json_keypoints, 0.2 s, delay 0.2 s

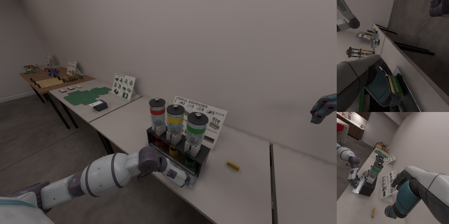R 580 -299 485, 12 22 -97, 48 84 25, 67, tips 21 14 153, 30 101 155, 5 102 155. L 521 97 58, 63 -11 -76, 24 97 6, 42, tips 23 -15 153, 21 -99 155, 9 -55 79. Base. Camera 194 35 688, 76 33 -56, 39 -92 0
{"right": {"points": [564.9, -325.9, 600.9, 558.6, -335.7, 473.7, 600.7, -262.5, 495.9], "thumb": [21.2, 14.0, 153.4], "index": [30.0, 101.4, 154.6], "middle": [5.4, 102.0, 154.6]}, "left": {"points": [445.1, 110.0, 150.1, 528.8, 127.0, 60.3, 513.6, 66.6, 56.3], "thumb": [22.6, -14.5, 153.4], "index": [20.7, -99.4, 155.0], "middle": [8.7, -55.3, 78.5]}, "base": [0.0, 0.0, 0.000]}

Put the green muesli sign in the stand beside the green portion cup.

{"right": {"points": [565.0, -326.0, 600.8, 558.6, -335.8, 473.6, 600.8, -262.6, 495.8], "thumb": [21.2, 13.2, 153.4], "index": [30.0, 101.6, 154.6], "middle": [5.4, 102.1, 154.6]}, "left": {"points": [442.5, 109.1, 146.0, 524.4, 118.6, 55.8, 513.0, 73.2, 52.8], "thumb": [22.6, -30.5, 151.4], "index": [22.1, -84.5, 153.8], "middle": [8.7, -55.3, 78.4]}, "base": [0.0, -0.1, 0.000]}
